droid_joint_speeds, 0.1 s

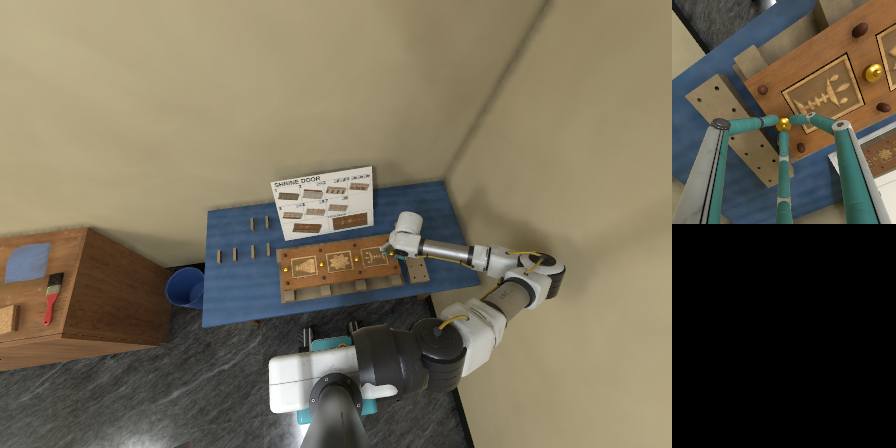R joints 54 68 -91 124 56 -69 32, 413 -304 90, 4 1 -100, 86 51 4, 18, tips 0 -16 199, 13 8 199, -14 8 199. Torso joints 529. Base. Camera 35 -19 1232, 43 -5 -90, -13 -99 -1

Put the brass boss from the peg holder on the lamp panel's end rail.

[-0.06, 0.01, -0.01, -0.04, -0.10, 0.10, 0.00, 0.98, 0.000, 0.000, 0.000, 0.000, 0.000, 0.000, 0.000, 0.000, 0.000, 0.000, 0.000, 0.000, 0.00]
